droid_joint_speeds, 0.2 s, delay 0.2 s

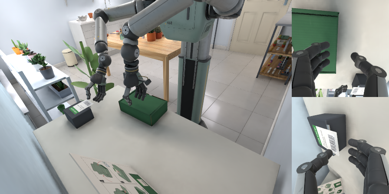R joints 84 57 -116 107 -18 -33 -61, 639 -251 890, 69 15 -71, -72 4 -69, 35, tips 0 -27 144, 23 26 146, 0 26 147, -23 26 147. L joints 109 6 -125 90 -57 15 -4, 557 23 945, 7 0 -100, 100 4 7, 48, tips 0 34 145, 23 -32 146, 0 -32 147, -23 -32 146. Torso joints 771. Base. Camera 949 490 1386, -58 -57 -58, -66 75 -9

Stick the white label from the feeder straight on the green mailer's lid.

[-0.01, -0.01, -0.01, -0.07, 0.02, 0.03, -0.05, 0.75, 0.000, 0.011, 0.000, 0.000, -0.006, 0.000, 0.000, -0.014, 0.000, 0.000, -0.020, -0.005, 0.00, 0.00, 0.00, 0.00, 0.00, 0.00, 0.00, 0.62, 0.000, 0.000, 0.000, 0.000, 0.000, 0.000, 0.000, 0.000, 0.000, 0.000, 0.000, 0.000, 0.000, 0.000, 0.000, 0.00]
